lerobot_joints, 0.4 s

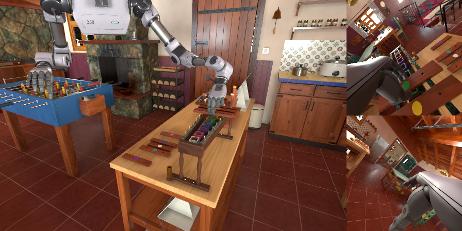R joints -43 6 139 0 -29 0, 330 -279 370, 50 -3 -87, 87 9 49, 96, tips 15 -12 123, 26 105 124, 5 106 125, -16 106 122, -40 102 103. L joints 15 34 73 66 -73 -65, 496 446 237, 1 1 -100, -64 77 0, 29, tips 15 -25 124, 22 -69 125, 5 -69 126, -12 -43 56, -28 -40 51. Torso joints 711. Base. Camera 1233 -75 574, -86 35 -38, 38 92 -1
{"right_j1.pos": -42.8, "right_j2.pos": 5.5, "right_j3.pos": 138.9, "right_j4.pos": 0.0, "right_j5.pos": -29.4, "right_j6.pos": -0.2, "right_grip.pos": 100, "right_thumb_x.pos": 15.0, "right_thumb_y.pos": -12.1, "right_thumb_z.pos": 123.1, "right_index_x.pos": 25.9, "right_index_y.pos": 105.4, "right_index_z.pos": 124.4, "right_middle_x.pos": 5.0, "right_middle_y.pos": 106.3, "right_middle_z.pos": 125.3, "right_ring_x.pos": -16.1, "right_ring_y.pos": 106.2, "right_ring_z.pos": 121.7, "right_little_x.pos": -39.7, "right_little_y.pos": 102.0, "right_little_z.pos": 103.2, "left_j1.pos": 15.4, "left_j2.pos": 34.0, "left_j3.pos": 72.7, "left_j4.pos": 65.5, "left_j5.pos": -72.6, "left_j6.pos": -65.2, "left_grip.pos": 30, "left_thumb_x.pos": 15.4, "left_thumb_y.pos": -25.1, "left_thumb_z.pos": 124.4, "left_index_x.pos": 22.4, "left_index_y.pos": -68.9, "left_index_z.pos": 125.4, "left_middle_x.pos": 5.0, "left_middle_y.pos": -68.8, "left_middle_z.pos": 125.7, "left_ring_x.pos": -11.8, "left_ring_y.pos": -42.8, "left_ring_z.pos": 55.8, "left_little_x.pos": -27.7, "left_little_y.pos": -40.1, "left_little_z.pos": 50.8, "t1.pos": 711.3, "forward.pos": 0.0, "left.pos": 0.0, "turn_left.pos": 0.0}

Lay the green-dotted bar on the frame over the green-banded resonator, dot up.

{"right_j1.pos": -42.8, "right_j2.pos": 5.5, "right_j3.pos": 138.9, "right_j4.pos": 0.0, "right_j5.pos": -29.4, "right_j6.pos": -0.2, "right_grip.pos": 100, "right_thumb_x.pos": 15.0, "right_thumb_y.pos": -12.0, "right_thumb_z.pos": 123.1, "right_index_x.pos": 25.9, "right_index_y.pos": 105.4, "right_index_z.pos": 124.4, "right_middle_x.pos": 5.0, "right_middle_y.pos": 106.3, "right_middle_z.pos": 125.3, "right_ring_x.pos": -16.1, "right_ring_y.pos": 106.2, "right_ring_z.pos": 121.8, "right_little_x.pos": -39.7, "right_little_y.pos": 102.0, "right_little_z.pos": 103.2, "left_j1.pos": 15.9, "left_j2.pos": 33.1, "left_j3.pos": 70.6, "left_j4.pos": 65.0, "left_j5.pos": -71.9, "left_j6.pos": -66.8, "left_grip.pos": 14, "left_thumb_x.pos": 17.5, "left_thumb_y.pos": -43.9, "left_thumb_z.pos": 119.5, "left_index_x.pos": 21.4, "left_index_y.pos": -59.2, "left_index_z.pos": 122.9, "left_middle_x.pos": 5.0, "left_middle_y.pos": -59.2, "left_middle_z.pos": 122.7, "left_ring_x.pos": -11.6, "left_ring_y.pos": -42.4, "left_ring_z.pos": 56.1, "left_little_x.pos": -27.3, "left_little_y.pos": -39.4, "left_little_z.pos": 51.3, "t1.pos": 711.4, "forward.pos": 0.1, "left.pos": -0.1, "turn_left.pos": 0.0}
